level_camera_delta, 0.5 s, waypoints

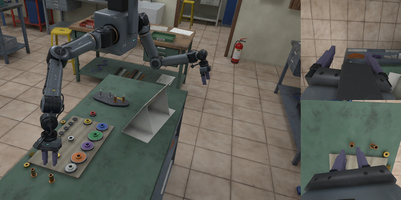R -397 912 826, -1 97 -25, -100 0 5, 34. L 508 877 1713, 31 94 -14, -43 0 -90, 94. Base. Camera 1031, 4 54 84, 100 -8 0

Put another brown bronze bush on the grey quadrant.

R501501500499552489500 L500500500 B500500500
